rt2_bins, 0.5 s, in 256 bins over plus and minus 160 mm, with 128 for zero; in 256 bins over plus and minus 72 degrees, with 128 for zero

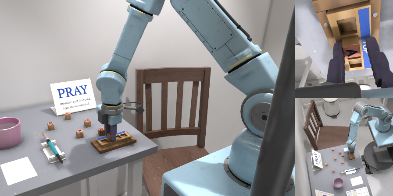R 448 209 838, 0 0 -100, 100 0 0, 28. Camera -230 563 1281, 75 -54 -37, -57 -82 4

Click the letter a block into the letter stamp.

0 126 128 142 128 128 128 156
